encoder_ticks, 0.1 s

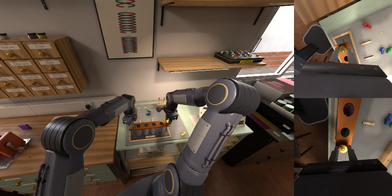R joints 26 12 1 109 -24 52 -93, 369 -396 153, 0 0 -100, 99 -15 1, 29. L joints -44 60 -3 66 -13 68 90, 465 -150 154, 0 0 -100, 67 -75 0, 27. Torso joints 534. Base. Camera 47 -44 739, 68 -37 -63, -48 -88 0
2344,2183,2063,3288,1779,2644,992,29,1548,2733,2011,2795,1902,2827,3072,27,534,0,0,2048

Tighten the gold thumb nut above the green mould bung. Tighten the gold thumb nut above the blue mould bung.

2312,2185,2025,3287,1793,2639,1276,24,1580,2734,2071,2792,1847,2837,2812,24,534,0,0,2048
